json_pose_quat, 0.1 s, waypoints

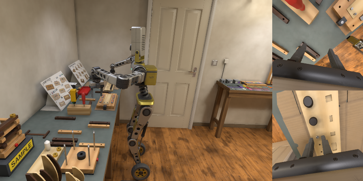R 318 -554 54, 0 0 -100, 100 -7 0, 24. L 410 271 201, 0 0 -100, -90 -43 0, 66. Base. Camera 228 1566 742, -10 -93 -35, -99 9 5
{"right": {"position": [0.318, -0.554, 0.054], "rotation": [0.001, -0.730, -0.683, -0.001], "gripper": 0.024}, "left": {"position": [0.410, 0.271, 0.201], "rotation": [0.000, -0.847, 0.532, -0.001], "gripper": 0.066}, "base": [0.000, 0.000, 0.000]}

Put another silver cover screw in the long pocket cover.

{"right": {"position": [0.318, -0.554, 0.037], "rotation": [0.000, -0.734, -0.679, 0.001]}, "base": [0.000, 0.000, -0.001]}
